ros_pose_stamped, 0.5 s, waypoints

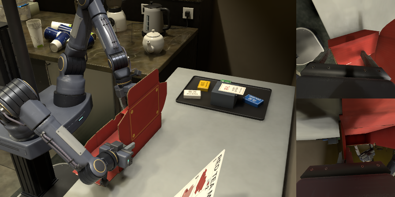R 547 -120 69, 7 96 -26, -100 7 0, 3. L 447 90 71, 31 -13 -94, 87 -36 34, 101. Base. Camera 998 -882 796, -38 77 -51, 91 42 -3
right_pose: {position: {x: 0.5473, y: -0.1195, z: 0.0692}, orientation: {x: -0.539, y: 0.582, z: 0.416, w: 0.445}}
right_gripper: {position: 0.0027}
left_pose: {position: {x: 0.4471, y: 0.0899, z: 0.0706}, orientation: {x: 0.819, y: 0.548, z: 0.095, w: 0.141}}
left_gripper: {position: 0.1006}
base: {forward: 0.0000, left: 0.0000, turn_left: 0.000}

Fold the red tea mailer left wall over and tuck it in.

right_pose: {position: {x: 0.5454, y: -0.1174, z: 0.0692}, orientation: {x: -0.543, y: 0.576, z: 0.423, w: 0.441}}
right_gripper: {position: 0.0002}
left_pose: {position: {x: 0.4366, y: 0.1134, z: 0.0576}, orientation: {x: 0.917, y: 0.392, z: 0.044, w: 0.051}}
left_gripper: {position: 0.1096}
base: {forward: 0.0004, left: -0.0006, turn_left: 0.001}
